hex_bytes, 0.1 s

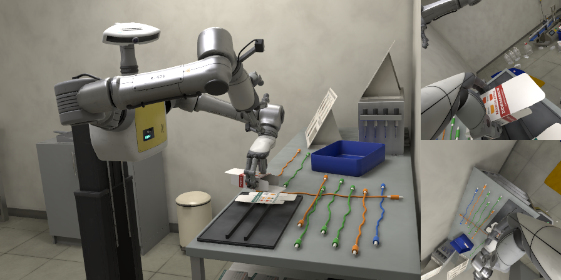R 122 128 1152, 43 5 90, 8 99 -9, 62, tips 15 28 134, 25 64 135, 5 150 123, -11 65 131. L 116 443 1402, -6 99 -8, 43 10 90, 63, tips 12 -11 134, 26 -89 136, 7 -92 135, -11 -46 60. Base. Camera 563, -1 21 98, 100 7 0

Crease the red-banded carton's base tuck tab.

8008008008008008006548008008008008008008008008008008008007D87FB79384181971988F800800800800800800800800800800800800800800800
